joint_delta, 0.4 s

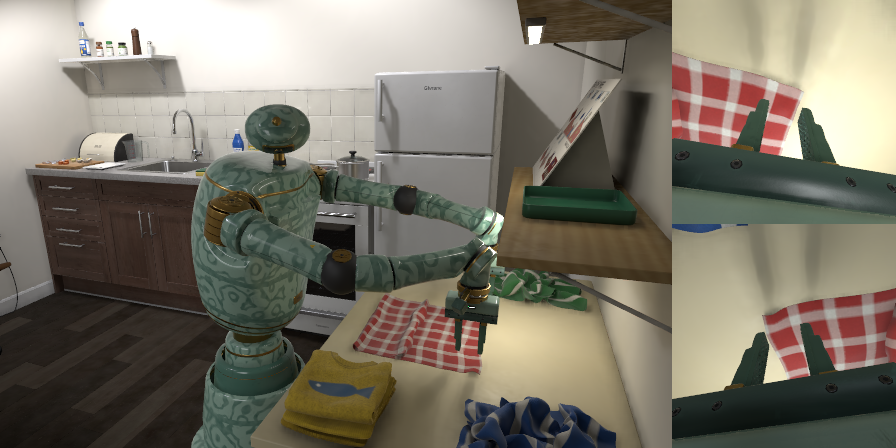R joints 89 15 -70 52 107 -115 -18, 659 -155 822, -1 0 -100, -100 0 1, 37. L joints 95 13 -83 51 114 -107 -19, 661 138 823, 0 1 -100, 100 0 0, 34. Torso joints 215. Base. Camera 739 -1175 1392, -35 90 -27, 93 36 -2

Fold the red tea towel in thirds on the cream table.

R490486501469476525471500 L487488501476482518480500
